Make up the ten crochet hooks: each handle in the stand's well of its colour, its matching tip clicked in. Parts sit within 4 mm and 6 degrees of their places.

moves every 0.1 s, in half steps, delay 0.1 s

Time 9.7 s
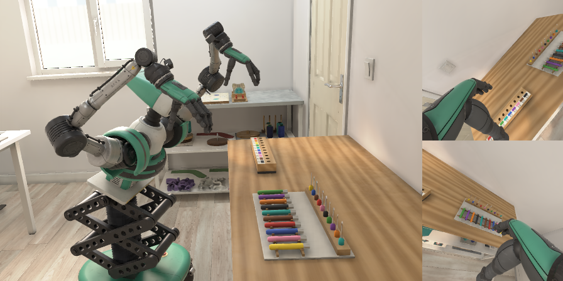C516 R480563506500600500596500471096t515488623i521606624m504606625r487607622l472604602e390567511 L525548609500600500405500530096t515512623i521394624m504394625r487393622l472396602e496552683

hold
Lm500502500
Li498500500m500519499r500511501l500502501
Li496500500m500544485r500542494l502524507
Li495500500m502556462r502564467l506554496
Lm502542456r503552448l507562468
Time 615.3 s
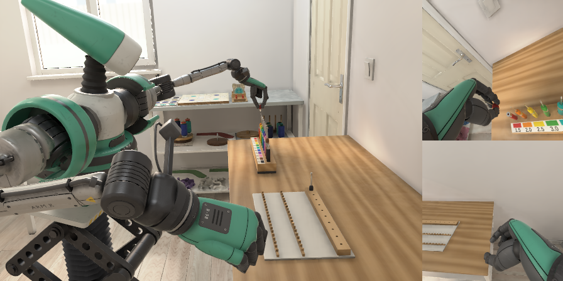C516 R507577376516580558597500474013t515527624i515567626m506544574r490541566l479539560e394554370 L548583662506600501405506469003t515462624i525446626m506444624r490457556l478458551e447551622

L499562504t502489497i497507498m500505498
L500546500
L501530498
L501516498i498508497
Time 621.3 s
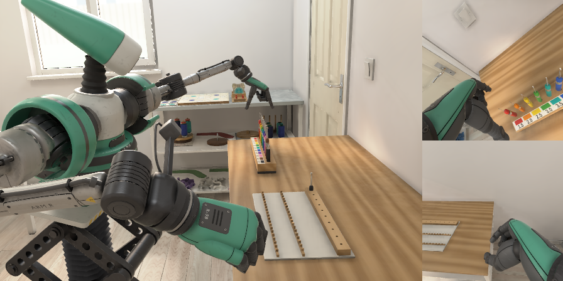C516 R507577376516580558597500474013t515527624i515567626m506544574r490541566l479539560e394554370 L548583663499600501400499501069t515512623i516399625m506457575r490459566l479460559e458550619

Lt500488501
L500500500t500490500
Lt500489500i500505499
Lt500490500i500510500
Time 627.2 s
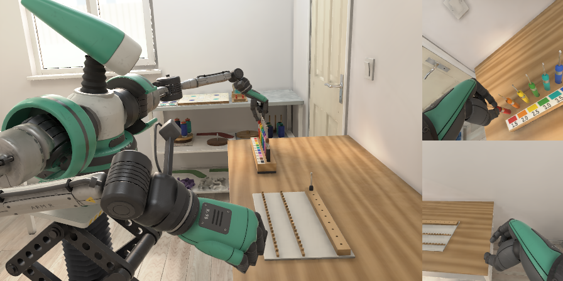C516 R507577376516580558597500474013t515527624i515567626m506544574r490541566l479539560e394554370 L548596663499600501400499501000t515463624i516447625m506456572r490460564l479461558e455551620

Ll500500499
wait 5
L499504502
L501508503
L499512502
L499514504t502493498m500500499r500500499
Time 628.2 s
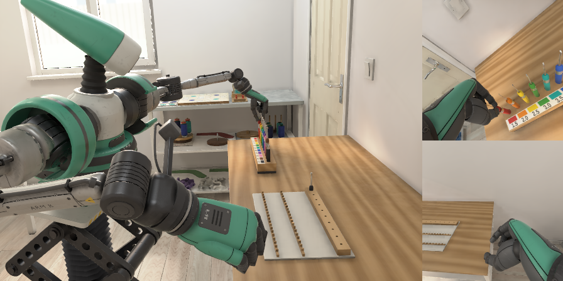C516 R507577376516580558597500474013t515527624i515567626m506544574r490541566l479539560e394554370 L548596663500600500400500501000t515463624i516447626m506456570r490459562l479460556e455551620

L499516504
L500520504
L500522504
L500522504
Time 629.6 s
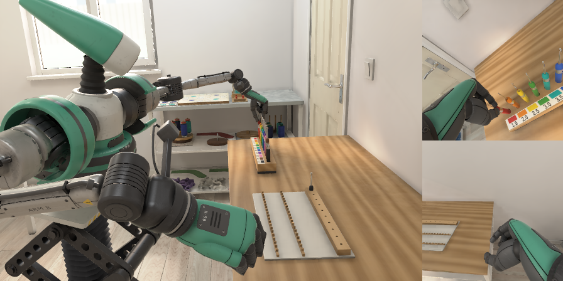C516 R507578375516580558597500474013t515527624i515567626m506544574r490541566l479539560e394554370 L548597663499600500400499502000t515464625i516447626m506456569r490459562l479460556e456552619

L501526509501500507500
L501526509
L501528509500500504500
L501522509
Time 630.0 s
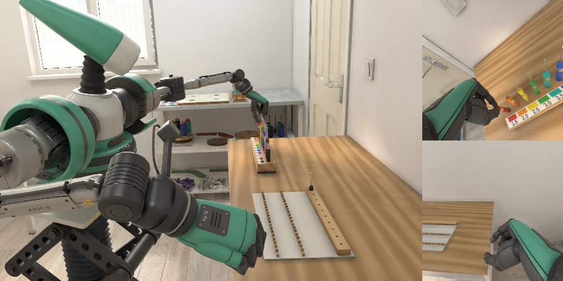C516 R507578375516580558597500474013t515527624i515567626m506544574r490541566l479539560e394554370 L548598664497600501400497501000t515464625i516447625m506456569r490459562l479460556e459552618

L499522508
hold
hold
hold
L499514502500500500500
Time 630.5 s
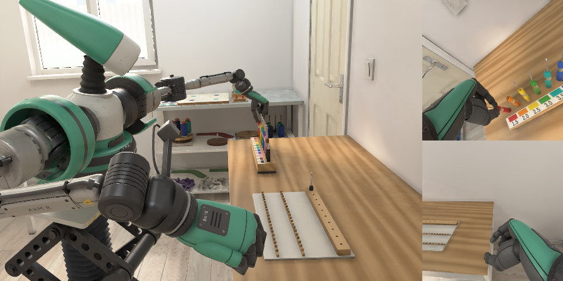C516 R507578375516580558597500474013t515527624i515567626m506544574r490541566l479539560e394554370 L548598664497600501400497501000t515464625i516447625m506456569r490459562l479460556e459552618

L500508496501500498500
L500504494500500496500
L499500491
L499500493
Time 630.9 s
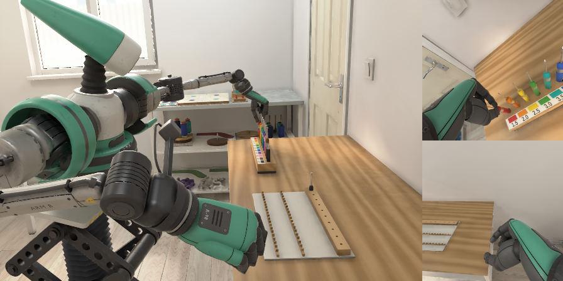C516 R507578376516580558597500474013t515527624i515567626m506544574r490541566l479539560e394554370 L548598664498600501400498501000t515464625i516448625m506456569r490459562l479460556e456552619

Lt500493498i501508498
Li501508497
hold
Lt501495498i501505498
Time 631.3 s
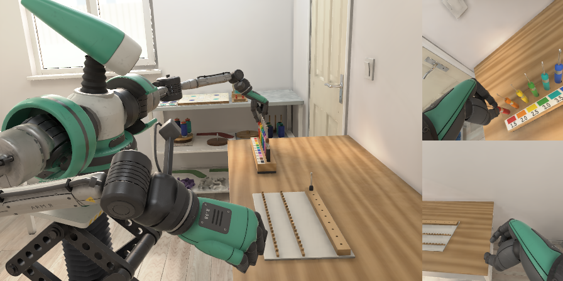C516 R507577376516580558597500474013t515527624i515567626m506544574r490541566l479539560e394554370 L548597662499600501400499501000t515463624i516448626m506456569r490459562l479460556e455551620

Lt501498499i500500501
Lt501501500i500497501
Lt500502500i499497501
L502502501t500502500i499496500
Lt500503500i499496500
L500502500501500498500t500506500i499491500m500500501r500500501
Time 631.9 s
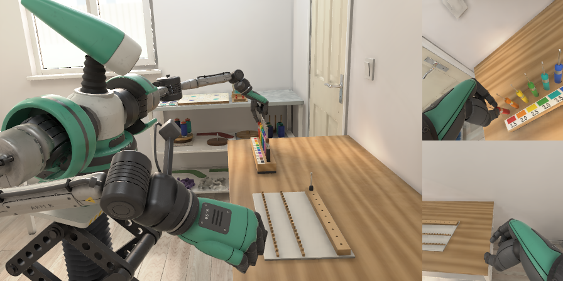C516 R507577376516580558597500474013t515527624i515567626m506544574r490541566l479539560e394554370 L548597662499600500400499501000t515465624i516447626m506456569r490459562l479460556e455551620

L500500500t500511500i498487500m500500503r500500502l500500502
Lt500508500i499490500
Lt500503500m500500502r500500502
L500498500t500498500m500500502r500500502l500500501
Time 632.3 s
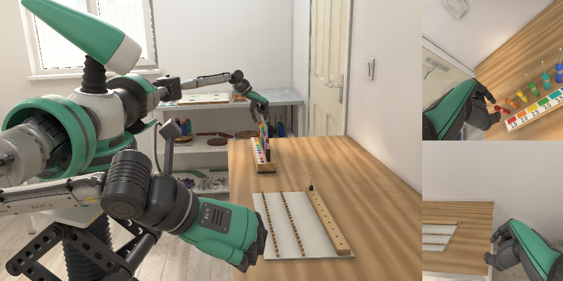C516 R507577376516580558597500474013t515527624i515567626m506544574r490541566l479539560e394554370 L548598663500600501400500501013t515474624i515436625m506456572r490459563l478461558e454551620

L500486500
L500470500l501500501
L500450500m500500501r500501501
L500438500
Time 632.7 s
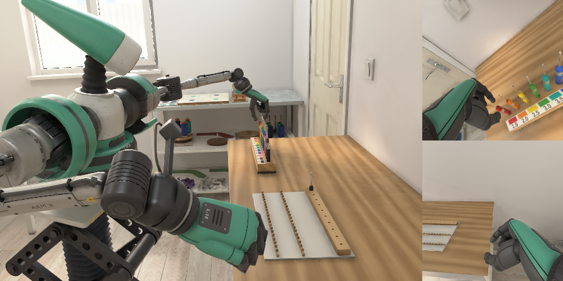C516 R507577376516580558597500474013t515527624i515567626m506544574r490541566l479539560e394554370 L548596663500600501400500501012t515472624i515434625m506456574r490459565l478461559e455551620

L500438500
L500452500
L500472500
hold
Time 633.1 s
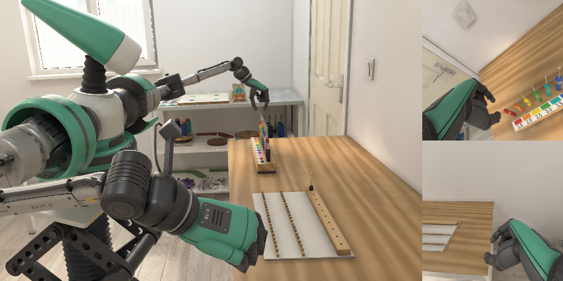C516 R507577376516580558597500474013t515527624i515567626m506544574r490541566l479539560e394554370 L548584663500600501400500501012t515472624i515434625m506456574r490460566l479461559e457550619

hold
hold
Lt500501501i500498501m500500501
Lt500510502i500488502m499499511
Lt500523502i501475502m498490532
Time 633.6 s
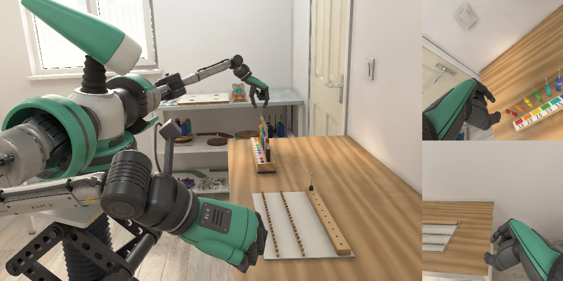C516 R507577376516580558597500474013t515527624i515567626m506544574r490541566l479539560e394554370 L548581663500600501400500501012t515472624i515434625m506456574r490460566l479461559e457550619

Lt500533499i504468499m498463547
Lt500531497i508473497m500441538
Li507484496m502452518
Lm502469503
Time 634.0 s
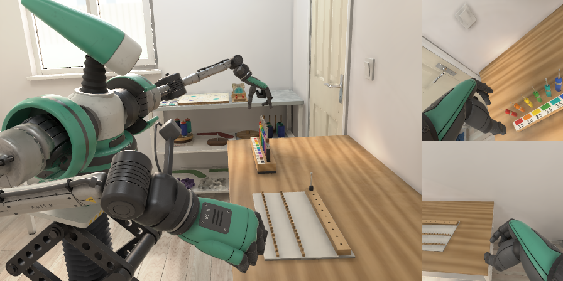C516 R507577376516580558597500474013t515527624i515567626m506544574r490541566l479539560e394554370 L548581663500600501400500501075t515503625i519401626m504425623r490460566l479461559e457550619

hold
hold
Li501496499
hold
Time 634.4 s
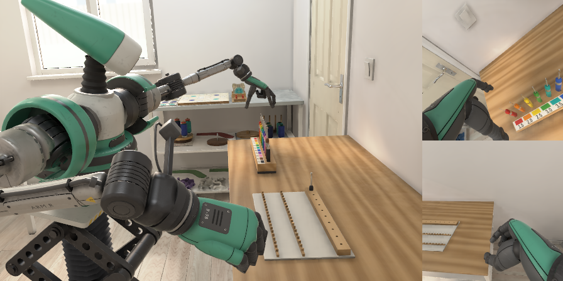C516 R507577376516580558597500474013t515527624i515567626m506544574r490541566l479539560e394554370 L548581663500600501400500501096t515512623i523398625m506394626r490460566l479461559e457550619

hold
hold
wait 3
L501490492t500492502i500504501m500503500
L504480480t500487502i500509501m500509500
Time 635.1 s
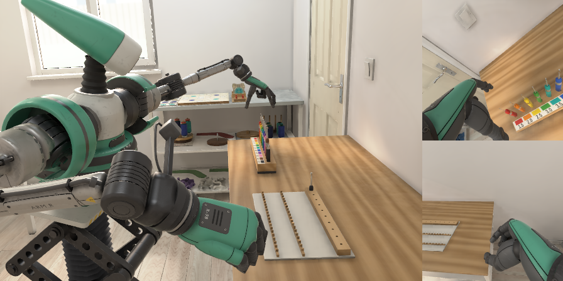C516 R507577376516580558597500474013t515527624i515567626m506544574r490541566l479539560e394554370 L548581663500600501400500501096t515512623i524395625m506394626r490460566l479461559e457550619

L508478458t500485501i500512500m500511500
L511484434t500489500m500511500
L514490411500504500500t500491499i500508499m500511500
L515496398500508500500t500489500i500511500m500512500
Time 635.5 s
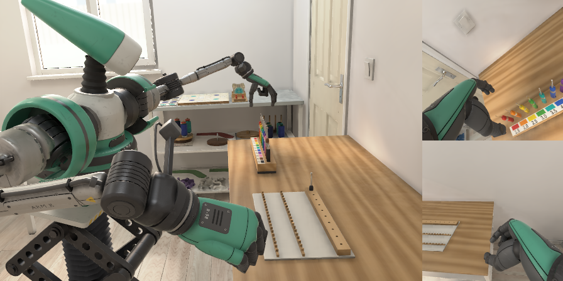C516 R507577376516580558597500474013t515527624i515567626m506544574r490541566l479539560e394554370 L550578654500600501400500501075t515497625i524408625m506405626r490460566l479461559e454550620

L517498393498512499500t500487500i500513500m500512500
L520500392498514499500t500488500i500512500m500512500
L519500393498516499500t500490500i500512500m500512500
L519500393498518499500t500491500i500512500m500513500
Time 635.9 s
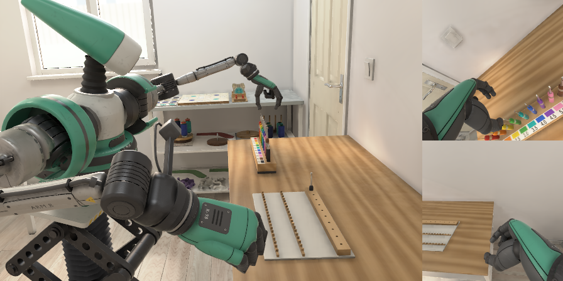C516 R507577376516580558597500474013t515527624i515567626m506544574r490541566l479539560e394554370 L554577632500600501400500509048t515483625i524421625m506419626r490460566l479461559e450550621

L517500393498520499500t500491500i500512500m500513500
L518498391498520499500t500492500i500505500m500506500
L520498392498522499500t500496500i500504500m500505500
L519500393499522497500t500500499i500501500
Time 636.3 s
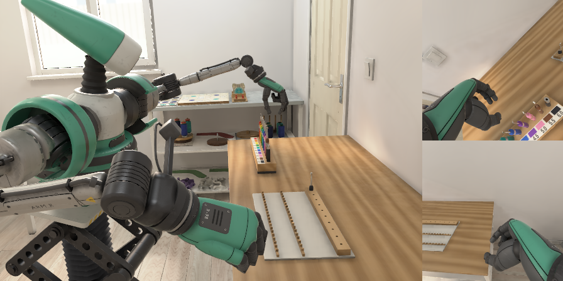C516 R507577376516580558597500474013t515527624i515567626m506544574r490541566l479539560e394554370 L558577609501600500403501523023t515473625i524435625m506434626r490460566l479461559e453550620

L517502393499522497500t501495498i500504499m500505498r500500499
L517500393498524499500t500499500i500501500m500501500r500499500
L519502393498524499500t501495499i500503499m500503499r500500499e545498484
L519508393499522497500t501489497i499505498m500505498r500500497l500500498
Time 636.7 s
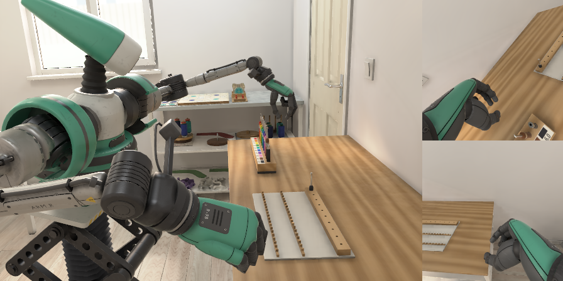C516 R507577376516580558597500474013t515527624i515567626m506544574r490541566l479539560e394554370 L561577586502600500408502539016t515469623i524437625m506438625r490460566l479461559e461551617

L519514393499522497500t500501500i500499500m500499500r500500501l500501500
L516526395500522500500r500500501
L517532399499522497500
L516538401499520497500l500500501e544506470
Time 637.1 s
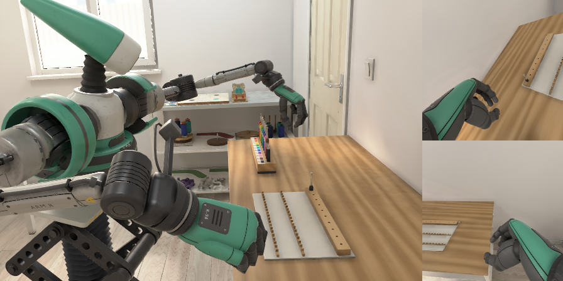C516 R507578376516580558597500474013t515527624i515567626m506544574r490541566l479539560e394553370 L565580566503600499414503552011t516465623i523439624m506439624r490460565l479461558e471551612

L516542401498520499500t500501501e546506467
L515542403498518499500
L515548407499516497500
L514550415499514497500
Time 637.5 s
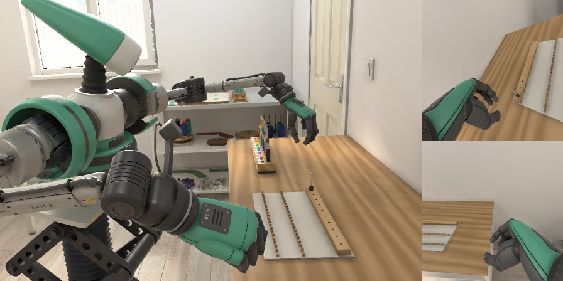C516 R507578376516580558597500474013t515527624i515567626m506544574r490541566l479539560e394554370 L569589542503600498424503565019t515470624i524436625m506437625r490460566l479461560e481553605

L511552435501512498500
L506548457500508500500
L503538477
L501526492
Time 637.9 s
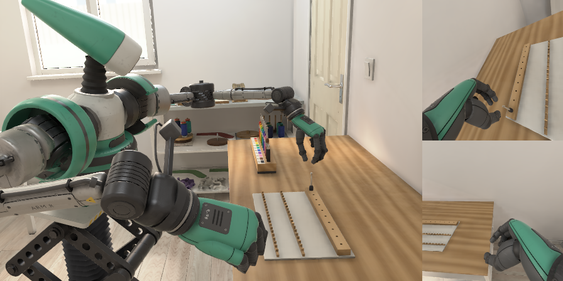C516 R507577376516580558597500474013t515527624i515567626m506544574r490541566l479539560e394554370 L572600528504600498430504572018t515470625i524436625m506437625r490460566l479461560e488557598

L500514500
L499508502
L500504500
hold
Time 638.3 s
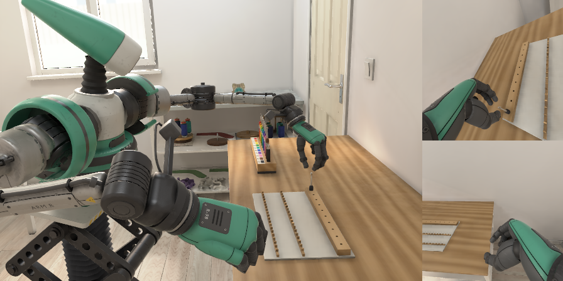C516 R507577376516580558597500474013t515527624i515567626m506544574r490541566l479539560e394554370 L572604527504600498430504572018t515470625i524436625m506437625r490460566l479461560e488558597

hold
hold
hold
L500520500499502497500
L500542500
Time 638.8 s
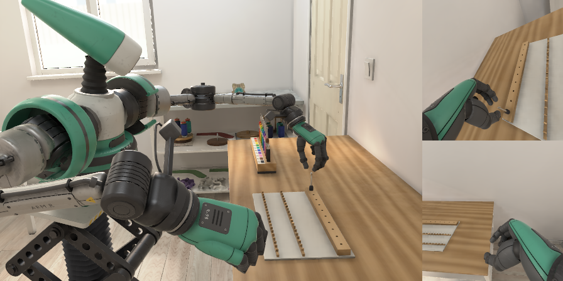C516 R507577376516580558597500474013t515527624i515567626m506544574r490541566l479539560e394554370 L572605527504600498430504572018t515470625i524436625m506437625r490460566l479461560e488558597

L500558500
L500560500e501512496
L500550500
L500536500
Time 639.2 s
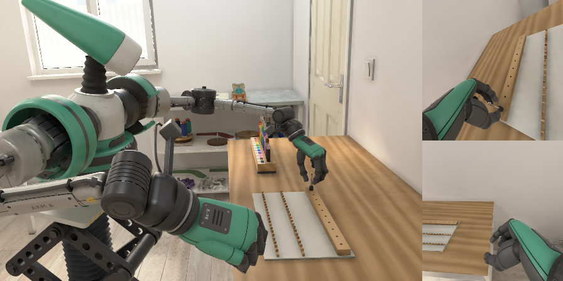C516 R507577376516580558597500474013t515527624i515567626m506544574r490541566l479539560e394554370 L572617527504600497431505572018t515470625i524436625m506437625r490460566l479461560e488562597

L498524499
L498512499
hold
L500500500
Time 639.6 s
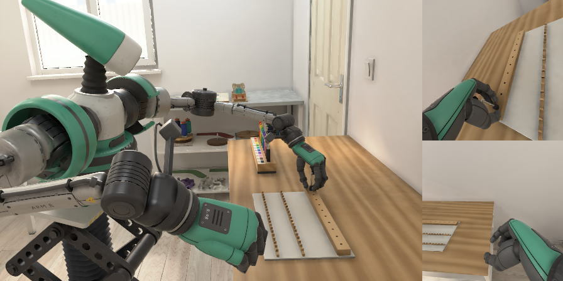C516 R507577376516580558597500474013t515527624i515567626m506544574r490541566l479539560e394554370 L572621527505600497431505572018t515470625i524436625m506437625r490460566l479461560e488563596

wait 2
Lt500494500i500504500m500504500
hold
Lm500505500
Lt500495500i500504500m500505500
Lt500495500i500504500m500505500
